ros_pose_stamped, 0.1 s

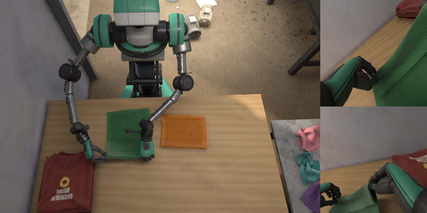R 704 -196 917, 20 81 -54, 98 -16 13, 0, tips 16 41 125, 23 53 126, 4 51 126, -13 47 122, -27 49 109. L 682 14 839, 9 -1 -100, -100 0 -9, 2, tips 17 -41 123, 21 -58 125, 4 -57 125, -13 -53 122, -28 -55 110. Base. Camera 955 96 2176, -40 1 -92, 2 100 0
right_pose: {position: {x: 0.7040, y: -0.1958, z: 0.9170}, orientation: {x: -0.648, y: -0.593, z: -0.399, w: 0.264}}
right_gripper: {position: 0.0000}
right_thumb: {thumb_x: 0.0156, thumb_y: 0.0411, thumb_z: 0.1250}
right_index: {index_x: 0.0226, index_y: 0.0529, index_z: 0.1265}
right_middle: {middle_x: 0.0040, middle_y: 0.0509, middle_z: 0.1258}
right_ring: {ring_x: -0.0125, ring_y: 0.0474, ring_z: 0.1218}
right_little: {little_x: -0.0273, little_y: 0.0493, little_z: 0.1092}
left_pose: {position: {x: 0.6821, y: 0.0140, z: 0.8395}, orientation: {x: -0.705, y: 0.708, z: -0.035, w: 0.028}}
left_gripper: {position: 0.0021}
left_thumb: {thumb_x: 0.0165, thumb_y: -0.0407, thumb_z: 0.1228}
left_index: {index_x: 0.0210, index_y: -0.0584, index_z: 0.1252}
left_middle: {middle_x: 0.0043, middle_y: -0.0572, middle_z: 0.1251}
left_ring: {ring_x: -0.0125, ring_y: -0.0532, ring_z: 0.1217}
left_little: {little_x: -0.0278, little_y: -0.0550, little_z: 0.1095}
base: {forward: 0.0000, left: 0.0000, turn_left: 0.000}

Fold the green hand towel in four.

right_pose: {position: {x: 0.7043, y: -0.1959, z: 0.9166}, orientation: {x: -0.648, y: -0.593, z: -0.399, w: 0.264}}
right_thumb: {thumb_x: 0.0156, thumb_y: 0.0401, thumb_z: 0.1240}
right_index: {index_x: 0.0206, index_y: 0.0539, index_z: 0.1255}
right_middle: {middle_x: 0.0040, middle_y: 0.0549, middle_z: 0.1248}
right_ring: {ring_x: -0.0125, ring_y: 0.0544, ring_z: 0.1218}
right_little: {little_x: -0.0283, little_y: 0.0573, little_z: 0.1102}
left_pose: {position: {x: 0.6820, y: 0.0140, z: 0.8396}, orientation: {x: -0.705, y: 0.708, z: -0.035, w: 0.028}}
left_gripper: {position: 0.0000}
left_thumb: {thumb_x: 0.0160, thumb_y: -0.0500, thumb_z: 0.1194}
left_index: {index_x: 0.0206, index_y: -0.0508, index_z: 0.1225}
left_middle: {middle_x: 0.0039, middle_y: -0.0554, middle_z: 0.1238}
left_ring: {ring_x: -0.0125, ring_y: -0.0540, ring_z: 0.1217}
left_little: {little_x: -0.0276, little_y: -0.0556, little_z: 0.1095}
